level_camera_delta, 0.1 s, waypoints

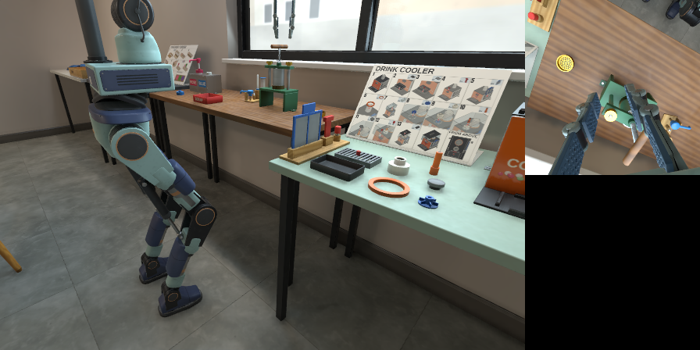R 83 -62 1196, 0 100 0, -100 0 8, 40. Base. Camera 1036, 0 42 91, 100 0 0

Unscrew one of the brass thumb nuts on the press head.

R509499518501529500500
